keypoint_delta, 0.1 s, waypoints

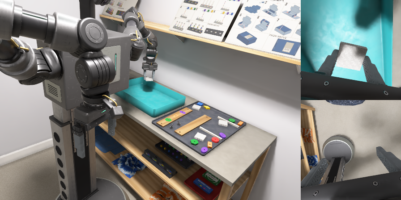R -116 383 486, 0 100 0, -51 0 -86, 110. L 39 585 1570, 0 100 0, 96 0 30, 55. Base. Camera 733, 4 44 90, 100 -9 0

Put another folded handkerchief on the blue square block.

R499500500501500499499500500 L499499500495501497506501501 B415496562
